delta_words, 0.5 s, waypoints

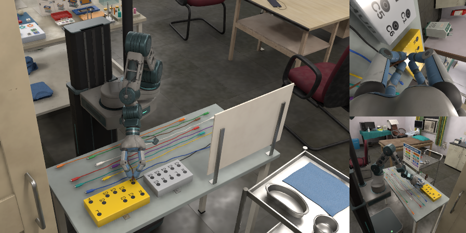R -113 1220 1232, 6 64 -76, -66 -55 -51, 14, tips 0 -18 157, 14 0 155, 0 15 155, -18 0 157. Base. Camera 1289, 3 60 80, 100 -5 0

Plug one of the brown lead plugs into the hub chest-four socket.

R down 4 tipaway 0 close 2t500501500i500500500m500500500r502500499 B500500500
